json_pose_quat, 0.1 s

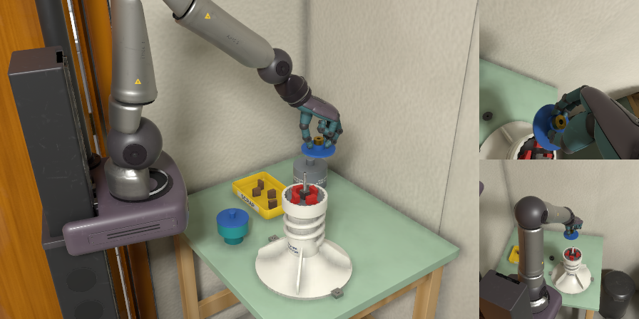R 488 10 978, -1 0 -100, 100 -6 -1, 23, tips 15 26 124, 25 63 125, 6 64 125, -10 42 56, -22 42 51. Base. Camera -4 -1044 1577, 24 84 -48, 96 -29 -4
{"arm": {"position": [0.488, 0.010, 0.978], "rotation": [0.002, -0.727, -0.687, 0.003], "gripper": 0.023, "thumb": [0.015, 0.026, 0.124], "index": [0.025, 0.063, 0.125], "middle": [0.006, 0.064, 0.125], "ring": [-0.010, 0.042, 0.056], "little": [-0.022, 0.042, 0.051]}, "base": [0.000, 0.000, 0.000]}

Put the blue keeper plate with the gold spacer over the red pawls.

{"arm": {"position": [0.465, -0.005, 0.984], "rotation": [0.002, -0.674, -0.739, 0.004], "gripper": 0.008, "thumb": [0.017, 0.044, 0.119], "index": [0.023, 0.054, 0.122], "middle": [0.006, 0.056, 0.122], "ring": [-0.011, 0.042, 0.057], "little": [-0.021, 0.042, 0.051]}}
